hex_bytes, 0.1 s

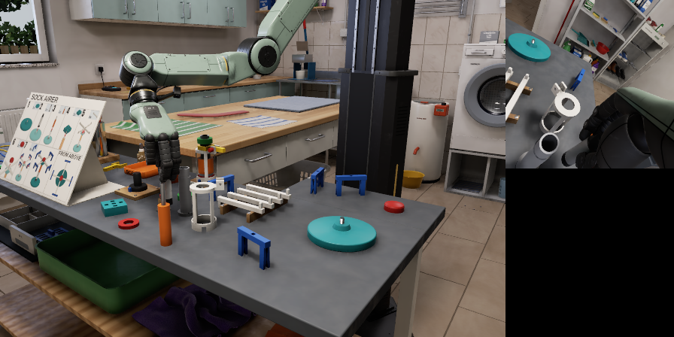R -205 277 901, 0 100 -1, 49 0 -87, 16, tips 20 36 148, 31 71 149, 8 72 150, -14 50 69. Base. Camera 402, 0 28 96, 100 0 0

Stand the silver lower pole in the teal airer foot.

85284E6F47FF7F77ACFD780081A7F38008008007FE7F37F3800800800800800800
